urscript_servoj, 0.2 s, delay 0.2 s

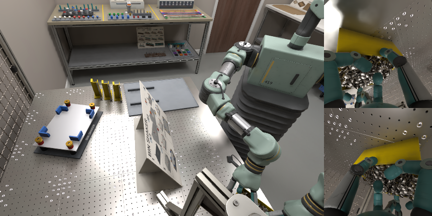R joints 86 15 -93 73 -143 89 111, 680 -76 80, 43 -6 -90, -23 96 -17, 16, tips 0 -10 151, 16 11 109, -16 10 108. L joints 75 12 -65 54 -144 87 48, 728 69 81, 38 -21 -90, 77 61 18, 18, tips 0 13 152, 16 -11 108, -16 -10 108. Torso joints 326. Base. Camera 1032 -256 767, -68 -26 -69, -41 91 6
servoj([1.5048, 0.2644, -1.6302, 1.2793, -2.4942, 1.5534, 1.9363]) # right
rq_move(226) # right
set_thumb([0.000, -0.010, 0.151]) # right
set_index([0.016, 0.011, 0.109]) # right
set_middle([-0.016, 0.010, 0.108]) # right
servoj([1.3124, 0.2069, -1.1302, 0.9467, -2.5091, 1.5111, 0.8451]) # left
rq_move(222) # left
set_thumb([0.000, 0.013, 0.152]) # left
set_index([0.016, -0.011, 0.108]) # left
set_middle([-0.016, -0.010, 0.108]) # left
set_torso([0.326])
set_base([0.000, 0.000, 0.0000])

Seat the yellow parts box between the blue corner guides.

servoj([1.5146, 0.2538, -1.6238, 1.2851, -2.4956, 1.5517, 1.9424]) # right
rq_move(221) # right
set_thumb([0.000, 0.015, 0.137]) # right
set_index([0.016, 0.010, 0.108]) # right
servoj([1.3174, 0.2019, -1.1274, 0.9700, -2.5022, 1.5173, 0.8547]) # left
set_thumb([0.000, -0.015, 0.138]) # left
set_index([0.016, -0.010, 0.108]) # left
set_middle([-0.017, -0.010, 0.108]) # left
set_base([0.000, 0.000, -0.0003])
